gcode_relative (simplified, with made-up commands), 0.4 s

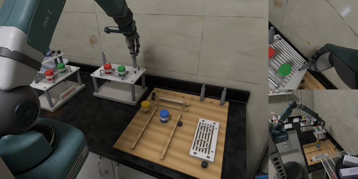R 712 -65 247, 1 0 -100, 99 -13 1, 10, tips 14 36 125, 22 61 126, 4 60 126. Base. Camera -147 -313 601, 81 24 -53, 25 -97 -6

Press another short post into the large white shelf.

G91 G1 X-1.3 Y0.2 Z-18.5 A0.1 B-0.4 C-0.3 S0.0
